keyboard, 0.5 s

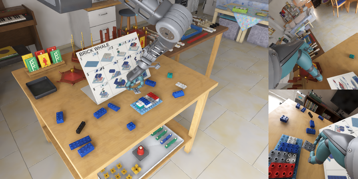R 7 686 860, 4 100 -3, -93 3 -38, 16, tips 17 25 107, 17 67 108, 7 45 65, -10 42 58. L 61 368 1211, 0 100 0, -76 0 -65, 96, tips 15 12 123, 21 -106 124, 4 -106 125, -13 -107 122. Base. Camera 747, 0 62 78, 100 0 0

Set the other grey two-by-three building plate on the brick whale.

R> d44 f18 s8 k1 q16 l2 x15
